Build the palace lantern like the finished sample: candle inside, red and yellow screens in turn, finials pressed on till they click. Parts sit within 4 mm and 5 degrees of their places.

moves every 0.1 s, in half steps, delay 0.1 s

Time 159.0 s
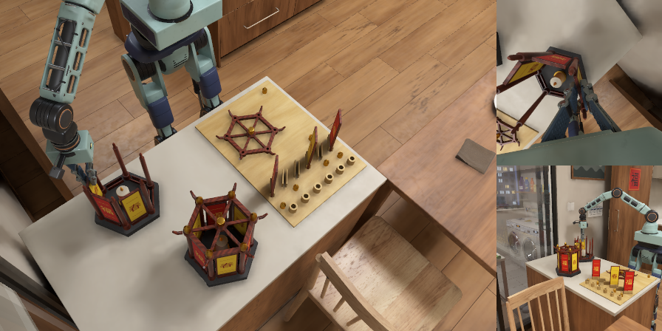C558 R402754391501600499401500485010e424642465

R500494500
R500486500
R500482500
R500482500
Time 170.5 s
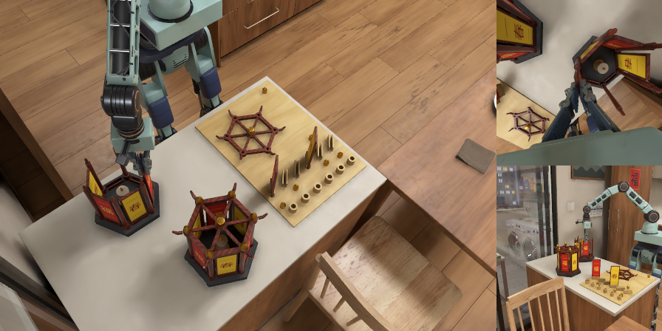C558 R440747397500600499401500485006e441630472

R500520500
R500524500
R500526500
R500526500
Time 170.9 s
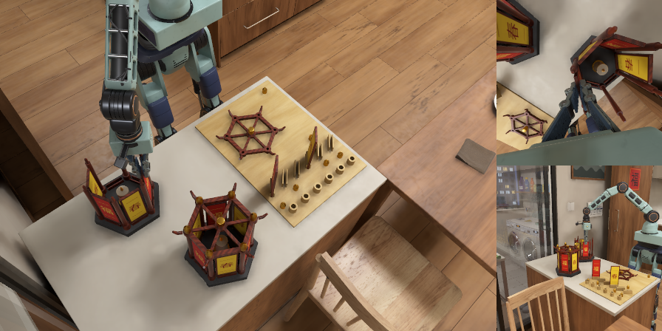C558 R439751397500600499401500485006e441632470

R502516499
hold
hold
R500506500
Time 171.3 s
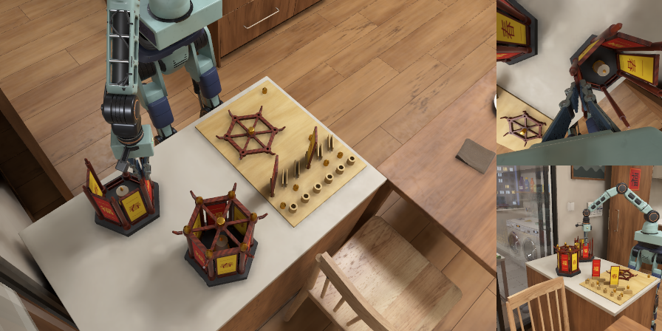C558 R439754397500600499401500485006e441634469

hold
R500506500500500500510
R500506500500500500504
hold
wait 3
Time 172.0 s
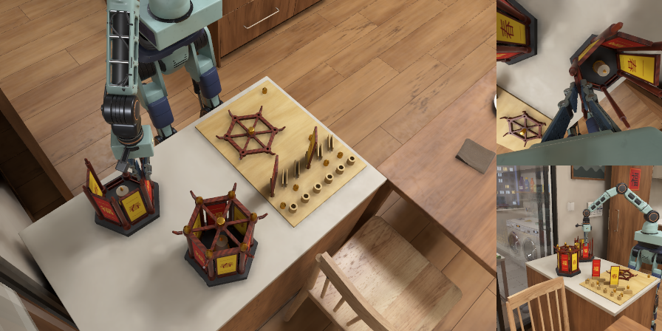C558 R439754397500600499401500485010e441634469

hold
R502492499
R502486499
R500482500
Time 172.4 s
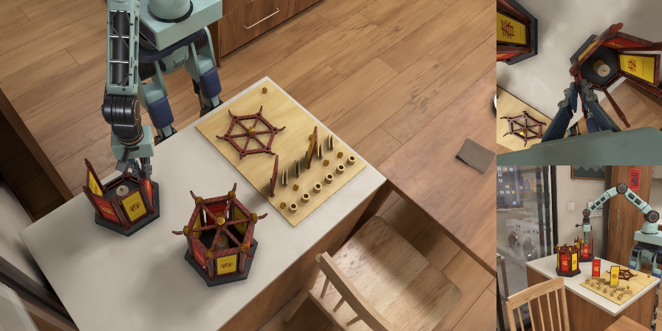C558 R439753397500600499401500485010e441634469

R500482500
R500482500
R500482500
R500482500
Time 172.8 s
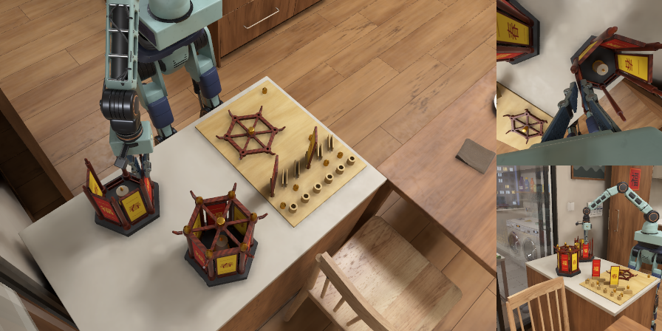C558 R439750397500600499401500485010e441632470

R500480500
R500468500
R504456500
R520462506
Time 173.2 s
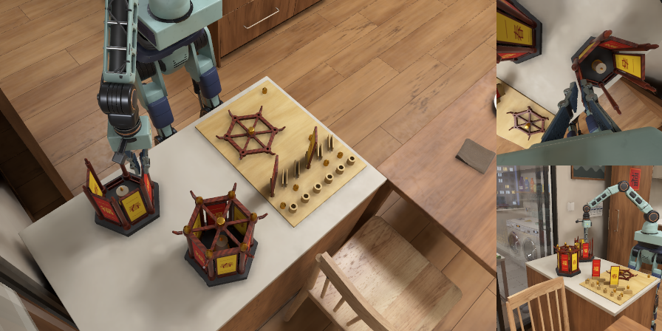C558 R439744397500600499401500485010e441630472

R542474514500502500503
R571490524500504500500
R593498529500504500500
R604504533502504499500
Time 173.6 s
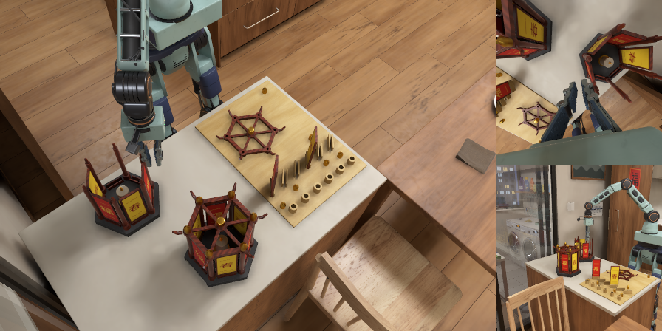C558 R450739400500600498401500487013e446625476

R606504532502506499500
R604504533500506500500
R607504534500506500503
R607502534
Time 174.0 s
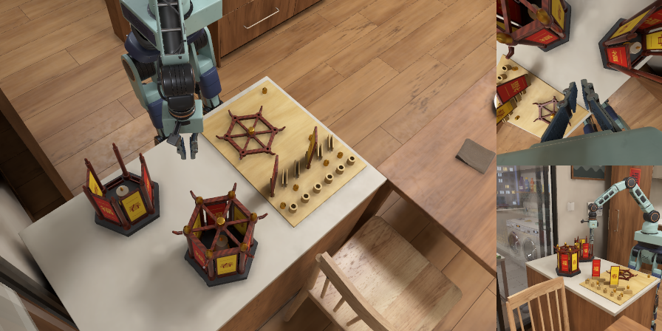C558 R473740408500600499400500491013e456623480

R604502533502504499503
R607504534502506499500
R607504534500506500500
R607504534499504498500
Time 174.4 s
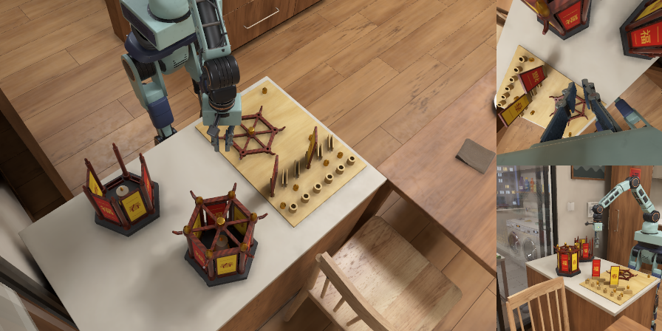C558 R496741415500600500400500495017e466623483

R606504532499504498500
R604504533500506500500
R607504534502506499504
R605504535
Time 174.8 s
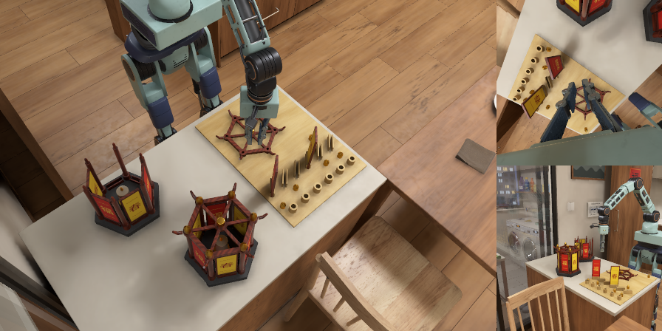C558 R519741423500600500400500499017e477625486

R604504533499504498504
R607504534499506498500
R607504534500506500500e549530506
R601504532500504500500
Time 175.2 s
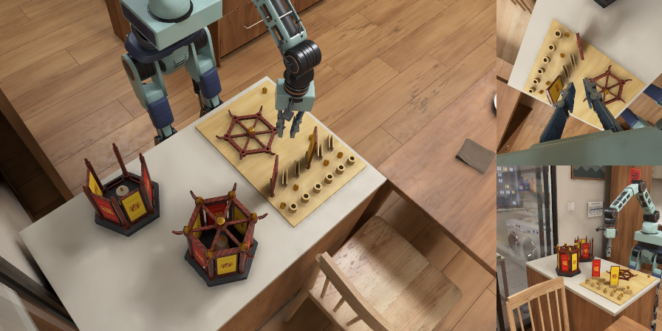C558 R542742431500600500400500502023e489630488

R599506531499504498500
R581514526499504498500
R559522518
R533528509
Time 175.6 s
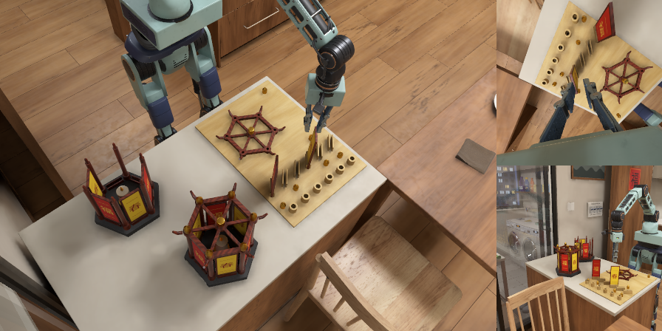C558 R561744437500600500400500505023e499638489

R512526503
R501518502
R500508500
hold
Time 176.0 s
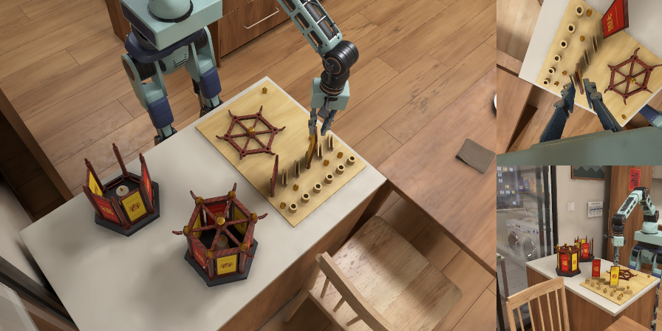C558 R564749438500600500400500505023e503642489

hold
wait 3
R498508501
R498518501
R500528500
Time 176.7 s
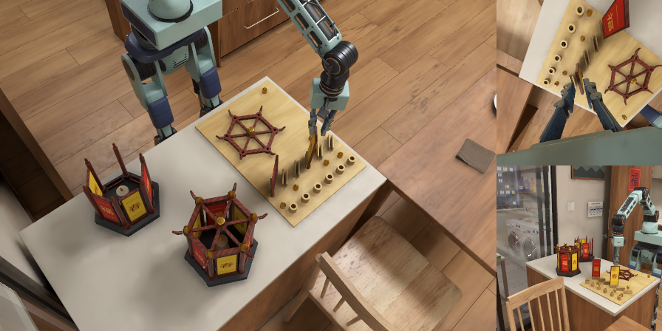C558 R564749438501600500400501505023e503642489

R500532500
R500528500
R500520500
hold
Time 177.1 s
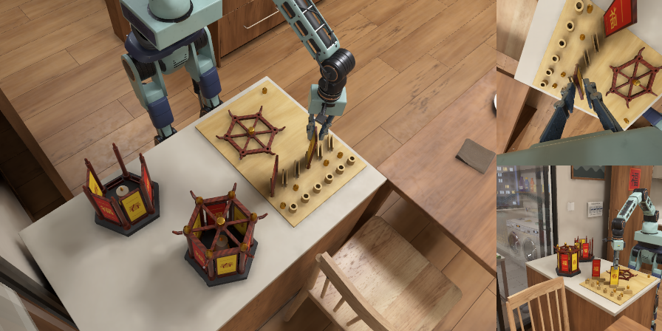C558 R564756438500600500400500505023e504645487

hold
R500500500500502500477
hold
R500500500500500500500
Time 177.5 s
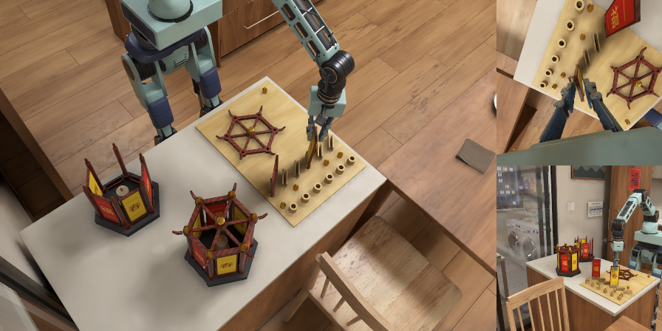C558 R564757438501600500400501506023e504645487

hold
hold
hold
hold
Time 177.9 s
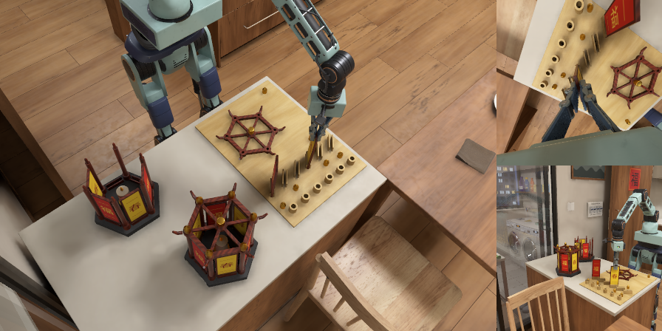C558 R564757438501600500400501506006e504645487

hold
R500486500
R500470500
R498450501
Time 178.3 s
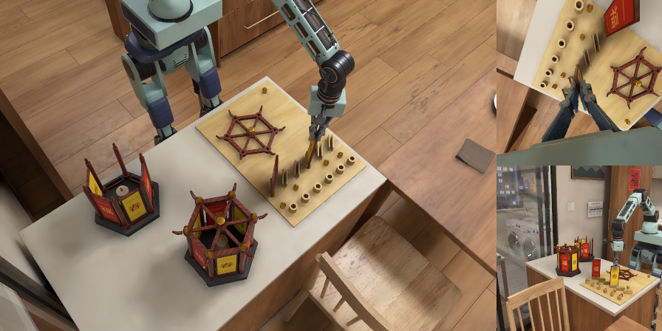C558 R564756438501600500400501506006e504645488

R493440499500498500500
R475454498500494500500
R452474496501488502500
R424488494503480501500
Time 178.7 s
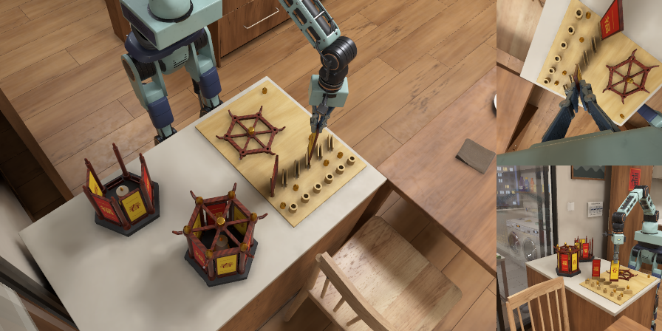C558 R562745438501600499400501504006e500639490

R404492492502476499500
R393496493500474500500
R392496496501472502500
R394496495501472502500
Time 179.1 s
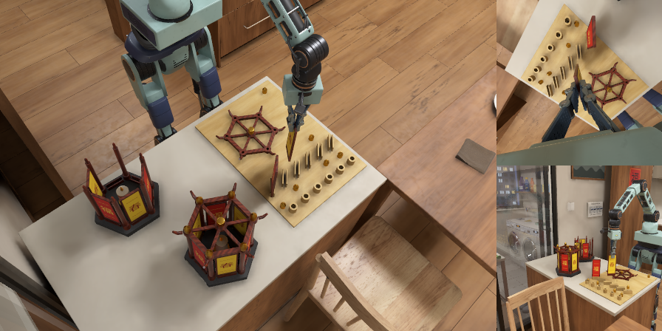C558 R542743436501600499401501487006e489628490

R395496492501472502500
R393496493501472502500
R393496493501472502500
R393496493501474502500
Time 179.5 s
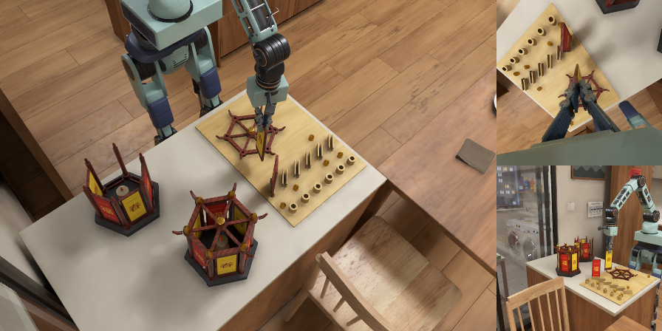C558 R519743435501600499406501466006e475620490

R393496493501472502500
R395498494500472500500
R393498493500472500500
R392496491501472502500
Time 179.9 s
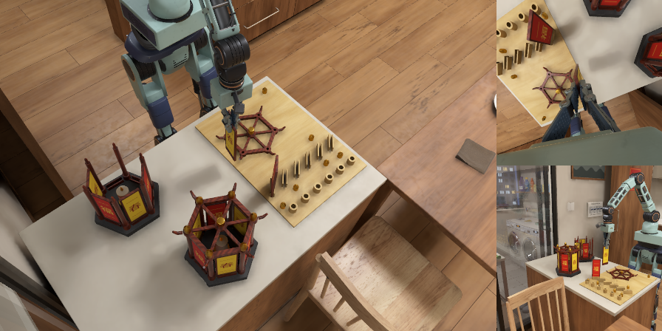C558 R496742433501600499415500447006e463615492

R394496490501472502500
R394496486501472502500
R396496480500472500500
R397498473500472500500
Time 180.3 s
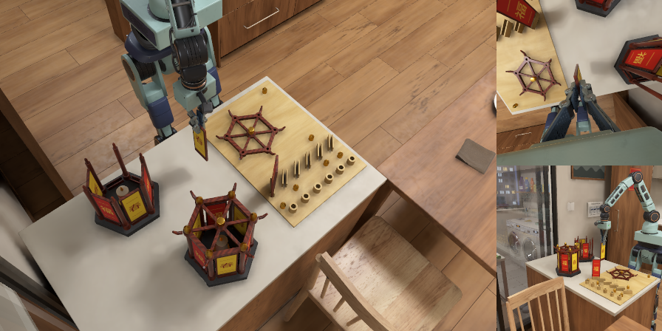C558 R473741430501600499428500430006e452613493

R397498469501472502500
R399496464501472502500
R401496458498472501500e448516483
R403496459498474501500
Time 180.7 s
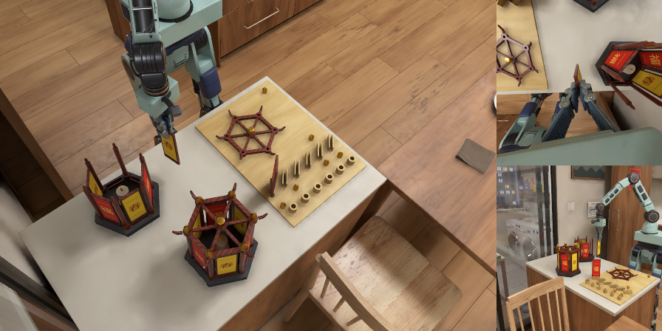C558 R451740423501600500444501417006e441615490

R409500461498474501500
R427508468498478501500
R450520477498486501500
R473524490
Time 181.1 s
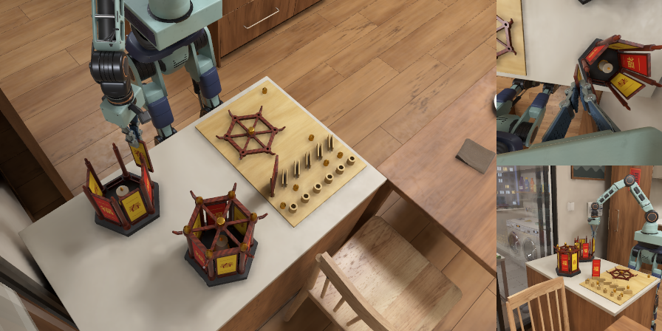C558 R432741415501600499461500408006e431619486

R489524496499498503500
R499516498
R502508499
hold
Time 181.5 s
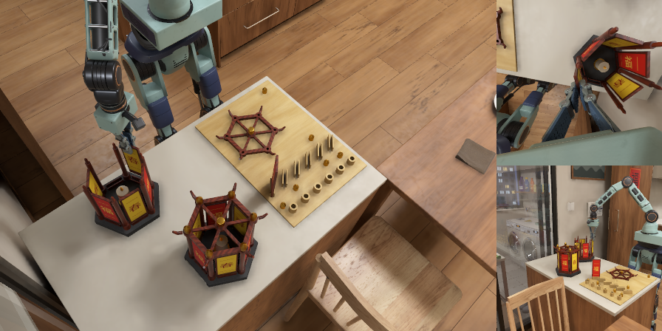C558 R428745414500600499464499407006e429621483

hold
hold
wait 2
R498502492
R495504485
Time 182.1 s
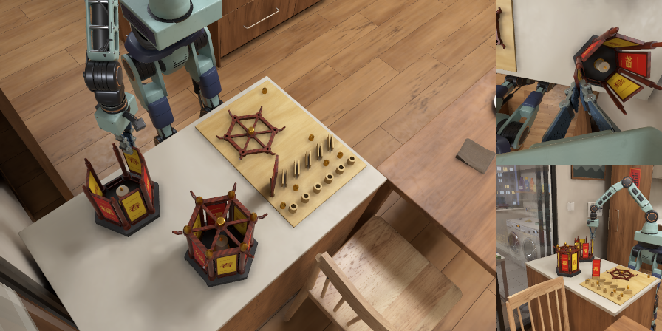C558 R428746413500600499463499407006e429622483

R496508486
R497512495
R499512498
R500514500
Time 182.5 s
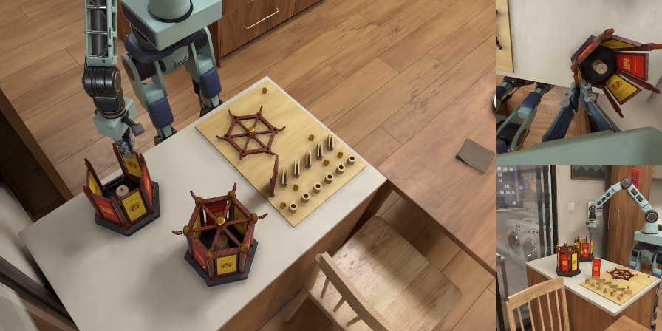C558 R427748411500600499463499407006e429624481

R500520500
R500524500
R500522500
R500520500
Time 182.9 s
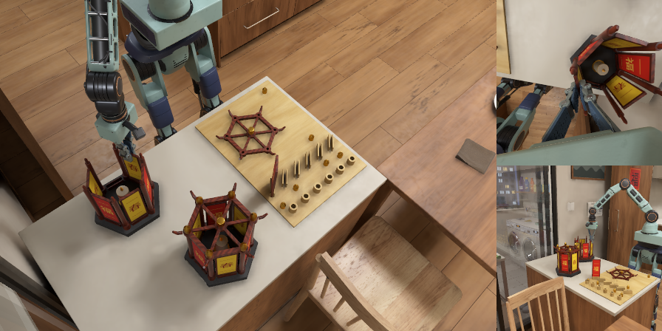C558 R427752411500600499463499407006e429625479

R500512500
hold
hold
R502506499500500500510
R502506499500500500504
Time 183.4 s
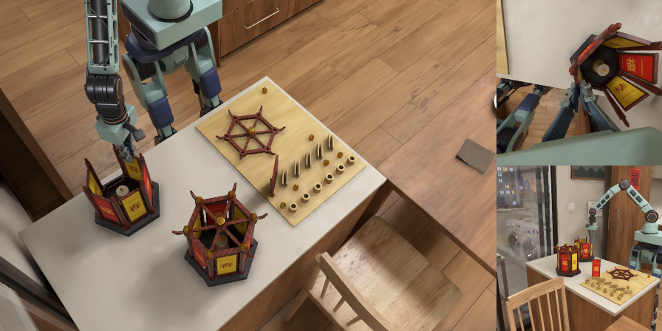C558 R427753411500600499463499407006e428626478

hold
hold
hold
hold
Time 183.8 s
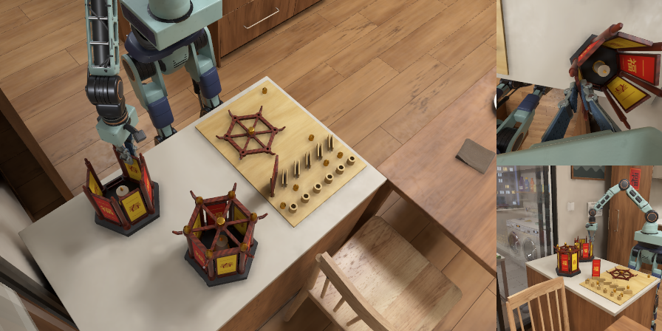C558 R427754411500600499463499407010e428627477

hold
hold
hold
R500494500
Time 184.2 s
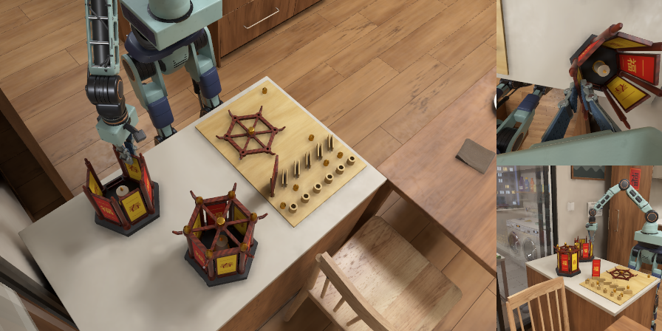C558 R427754411500600499463499407010e428627478

R500486500
R500482500
R500482500
R500482500
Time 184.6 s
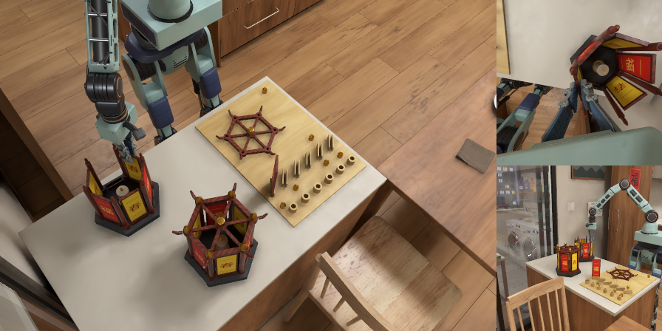C558 R427752411500600499463499407010e428625479

R500482500
R500482500
R500480500
R500468500
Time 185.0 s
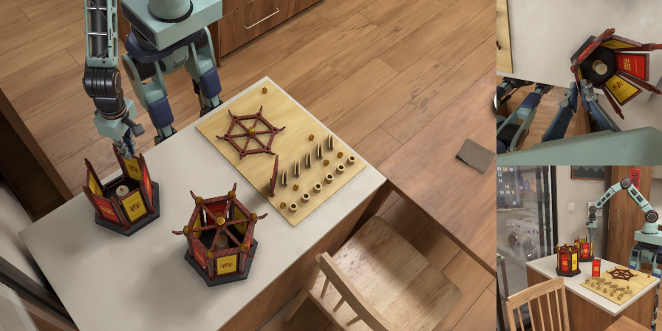C558 R427748411500600499463499407010e429624481

R504456500500502500500
R522454501500508500500
R548460499500516500503
R576464497500526500500
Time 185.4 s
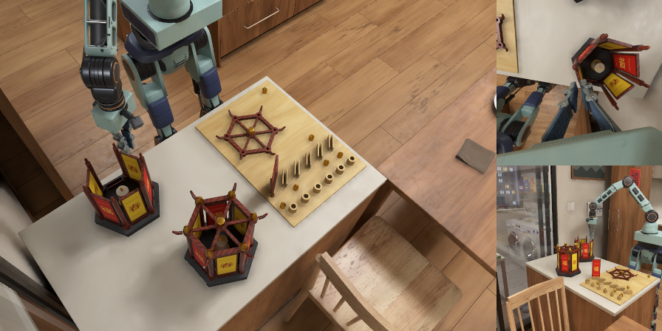C558 R429739411500600498461499408010e431620484

R594468498503532501503
R605472497502536499500
R609478497500538500500
R609486497500538500500
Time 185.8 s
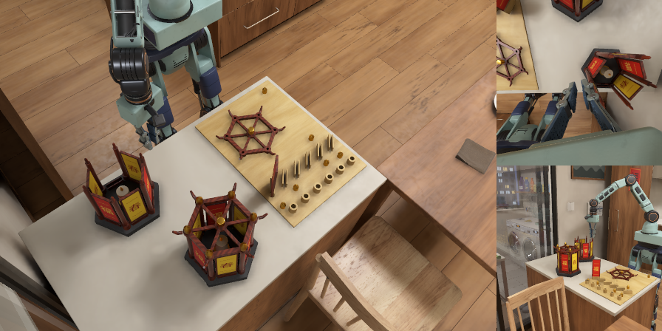C558 R448732411500600499441499419014e440617486

R612496498500538500503
R609508497500538500500
R609516497499536498500
R609520497501536497500
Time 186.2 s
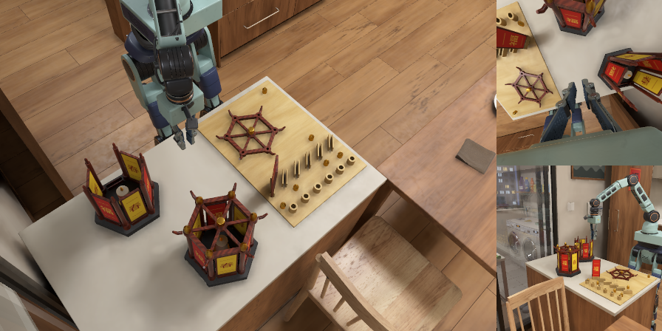C558 R472731410499600499421499439017e452619485

R607520498499536498503
R606522499500536500500
R610522499500538500500
R609522497499538498500
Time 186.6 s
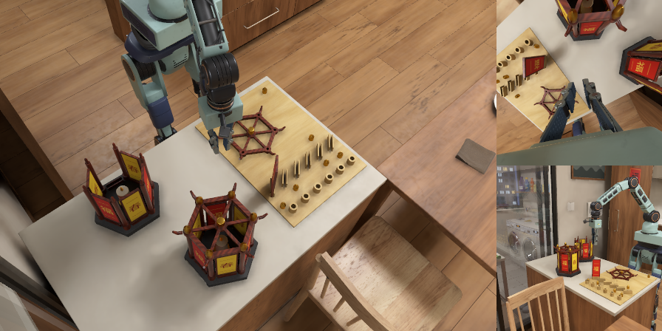C558 R496735411500600500407500462020e465624481

R607522498499536498503
R606522499499536498500
R603522498497534499500
R583526498497528499500
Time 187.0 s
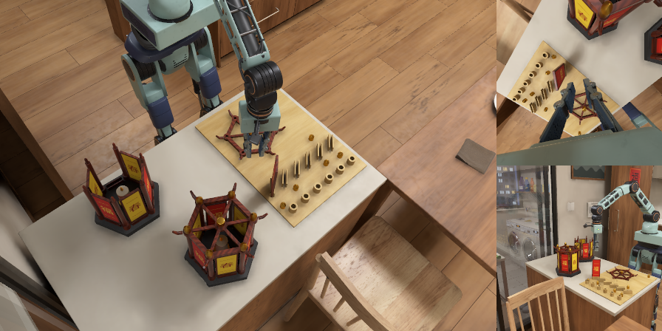C558 R519740410501600500401501489023e479633478

R559532499499520498500
R530534499
R510528498499504498500
R502516499
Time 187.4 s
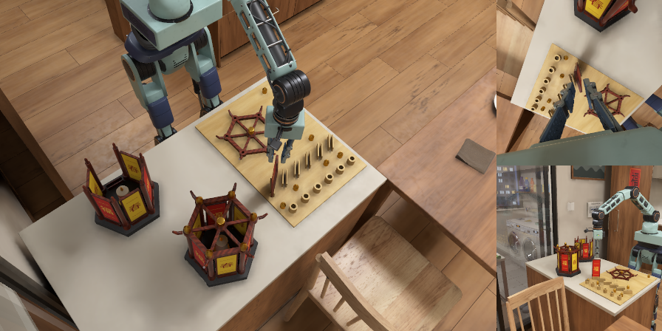C558 R533747410500600500400500505023e488641476

R500508500
hold
hold
hold
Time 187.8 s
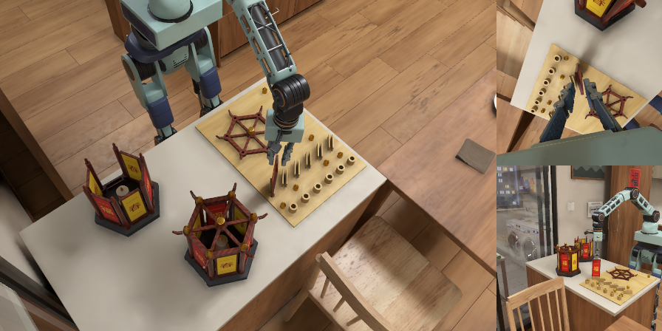C558 R533749410501600500400501506023e488642476

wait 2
R500508500
R500518500
R500528500
R500532500
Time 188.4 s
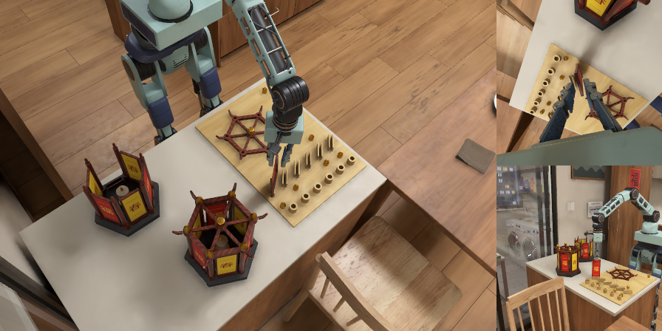C558 R533752410501600500400501506023e488643475

R500528500
R500518500
R500508500
hold
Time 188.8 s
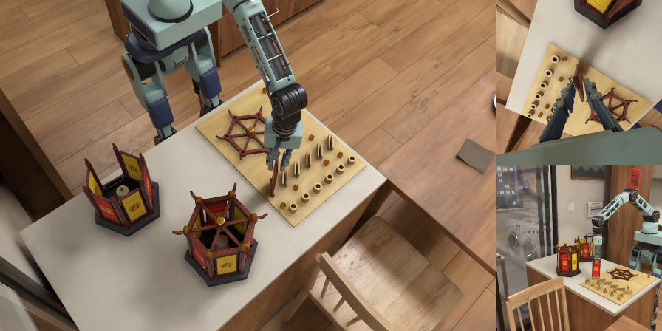C558 R533757410501600500400501506023e489645474

hold
R500500500501500502477
hold
R500500500500500500500
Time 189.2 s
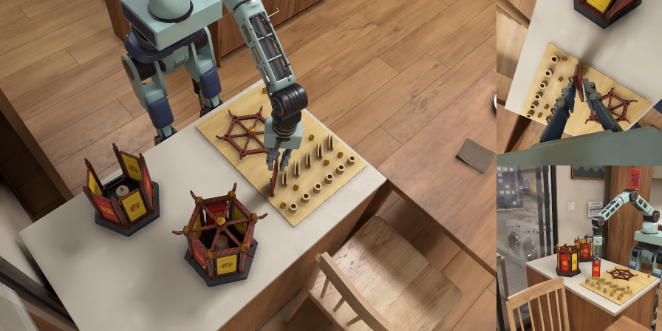C558 R533757410501600500400501506016e489646474

R500500500
hold
hold
hold
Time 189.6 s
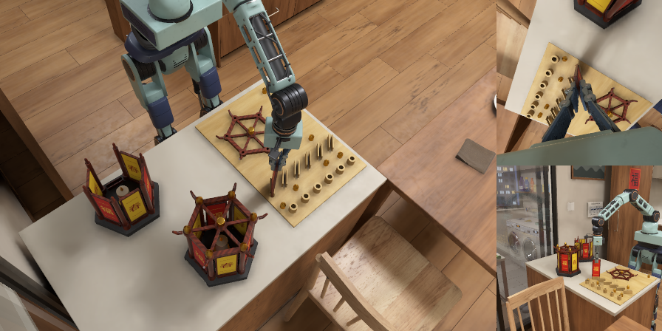C558 R533757410501600500400501506006e489646474

hold
R500486500
R500468500
R497444499e484474508
R491430500500502500500
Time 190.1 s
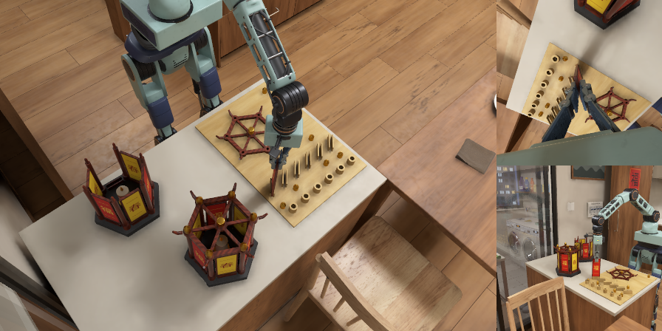C558 R533754410501600500400501506006e489644475

R467430500500508500500
R443434500500512500500
R425434500502516499500
R415434502503518501500
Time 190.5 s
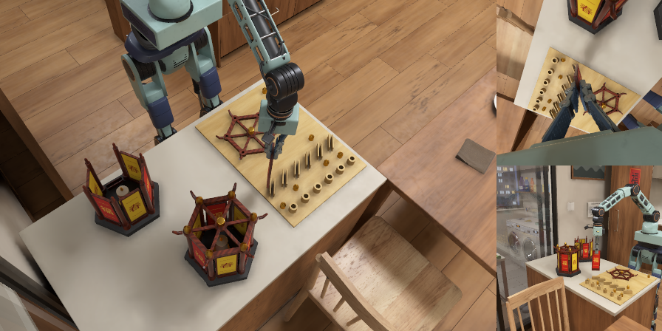C558 R527739410501600499401501511006e483635479

R412436501501518502500
R412434501501518502500
R412432501501518502500
R411434500501520502500
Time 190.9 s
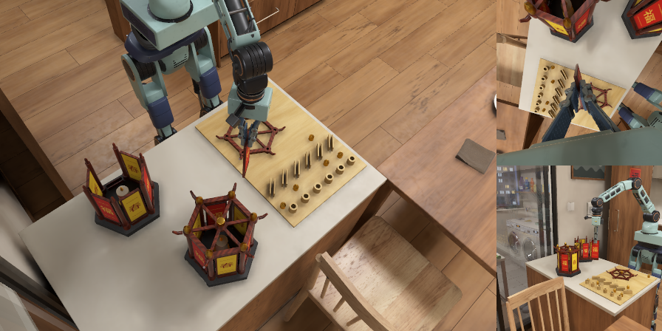C558 R508725410501600499403501524006e473624485

R414434501502520499500
R412434501502518499500
R410434500501518502500
R410440500501518502500
